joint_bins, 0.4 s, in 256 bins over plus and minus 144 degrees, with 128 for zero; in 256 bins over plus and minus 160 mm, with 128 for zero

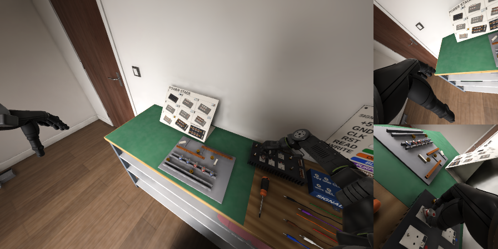R joints 34 62 -36 55 107 -69 -81, 492 -493 78, 0 0 -100, 59 81 0, 7, tips 13 25 105, 13 52 106, 5 37 55, -9 36 49, -18 34 44. L joints 156 85 -129 127 86 -80 42, 425 331 403, 0 0 -100, -100 0 0, 81, tips 13 10 103, 18 -89 104, 3 -90 105, -11 -90 102, -24 -88 86. Torso joints 835. Base. Camera 137 -11 663, 75 -10 -65, -13 -99 0

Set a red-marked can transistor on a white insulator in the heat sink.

128 127 128 126 128 128 126 0 128 128 128 128 128 128 128 128 128 128 128 128 128 128 128 128 128 128 128 128 128 128 255 128 128 128 128 128 128 128 128 128 128 128 128 128 128 128 128 128 128 128
